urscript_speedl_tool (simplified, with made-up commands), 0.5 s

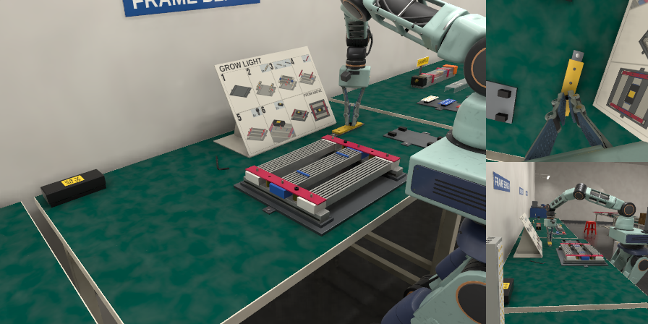R 356 466 1292, -1 100 -2, -94 -1 35, 9. Base. Camera 1302, -2 43 90, 100 5 0

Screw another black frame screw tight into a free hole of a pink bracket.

speedl(in_tool([0.002, 0.001, -0.034, 0.00, 0.00, -0.01]), a=5)
rq_move(255)
set_base([0.000, 0.000, 0.000])
